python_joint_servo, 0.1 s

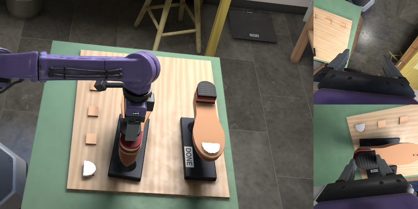R joints 151 34 15 64 108 111 147, 546 -439 208, 0 1 -100, 10 99 1, 59. L joints 144 1 22 32 45 -148 72, 557 188 354, 0 0 -100, 0 100 0, 94. Torso joints 654. Base. Camera 324 -1273 1250, 21 64 -74, 98 -16 14
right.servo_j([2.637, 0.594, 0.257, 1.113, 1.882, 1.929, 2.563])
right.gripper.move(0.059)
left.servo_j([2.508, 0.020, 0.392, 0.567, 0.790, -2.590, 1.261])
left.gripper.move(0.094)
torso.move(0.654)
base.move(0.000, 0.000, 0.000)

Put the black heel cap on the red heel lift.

right.servo_j([2.618, 0.596, 0.239, 1.085, 1.885, 1.921, 2.684])
right.gripper.move(0.046)
left.servo_j([2.509, 0.022, 0.391, 0.569, 0.789, -2.588, 1.259])
